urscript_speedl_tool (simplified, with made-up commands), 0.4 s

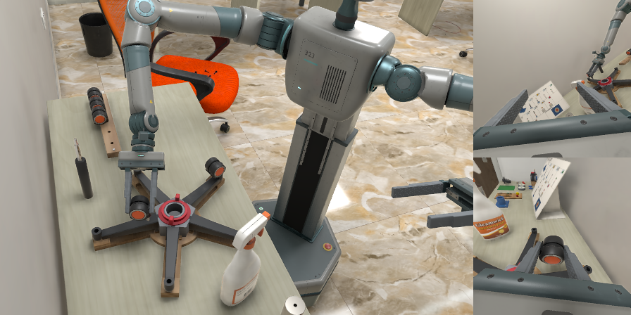R -190 932 745, 6 54 -84, -100 3 -5, 56. L 433 627 554, -99 7 -15, -11 41 90, 128. Base. Camera 1092, 6 68 73, 100 -9 0

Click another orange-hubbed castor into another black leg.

right: speedl(in_tool([0.123, -0.097, 0.168, -0.15, 0.01, 0.06]), a=5)
right: rq_move(163)
left: speedl(in_tool([0.000, 0.000, -0.001, 0.00, 0.00, 0.00]), a=5)
left: rq_move(0)
set_base([0.000, 0.000, 0.000])
